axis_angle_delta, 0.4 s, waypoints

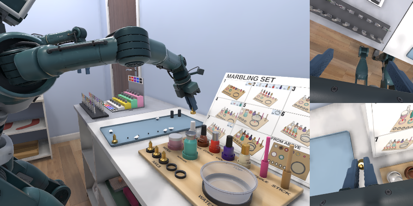R 620 -382 122, 43 -10 -90, -23 -97 0, 11. L 393 223 263, 0 0 -100, 0 -100 0, 110. Base. Camera -37 -863 335, 65 72 -23, 74 -67 -1

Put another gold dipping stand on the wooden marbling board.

right position: -14.8 -7.3 2.9; rotation: 0.01 0.02 -1.00 7.1; gripper: 0.0
left position: 0.0 0.0 0.0; rotation: 0.73 -0.59 0.34 0.1
base: 0.0 0.0 0.0
